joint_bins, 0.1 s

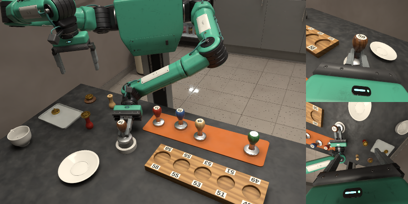R joints 120 46 -101 98 112 -98 51, 575 -257 1169, 0 0 -100, 0 -100 0, 110. L joints 83 0 -114 92 4 -81 -67, 659 -140 920, 96 -14 -25, -15 -99 1, 17. Torso joints 620. Camera 1359 23 1548, -81 -4 -58, 3 99 -11

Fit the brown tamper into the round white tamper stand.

128 128 128 128 128 128 128 255 127 128 128 128 127 128 128 0 128
